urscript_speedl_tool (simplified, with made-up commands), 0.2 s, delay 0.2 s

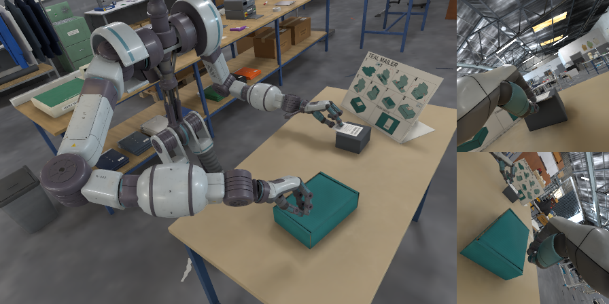R 104 721 615, 42 89 -15, 77 -27 58, 0, tips 21 51 153, 30 65 155, 6 63 154. L 373 790 1149, 58 64 -50, -57 76 32, 0, tips 22 -46 154, 24 -72 156, 9 -54 93. Base. Camera 1673, -10 60 80, 99 17 0

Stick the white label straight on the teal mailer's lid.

right: speedl(in_tool([0.000, 0.000, 0.000, 0.00, 0.00, 0.00]), a=5)
right: rq_move(255)
right: set_thumb([0.000, 0.000, 0.000])
right: set_index([0.000, 0.000, 0.000])
right: set_middle([0.000, 0.000, 0.000])
left: speedl(in_tool([0.000, 0.000, 0.000, 0.00, 0.00, 0.00]), a=5)
left: rq_move(255)
left: set_thumb([0.001, -0.025, -0.013])
left: set_index([0.006, 0.024, -0.015])
left: set_middle([0.000, 0.005, -0.010])
set_base([0.000, 0.000, 0.00])
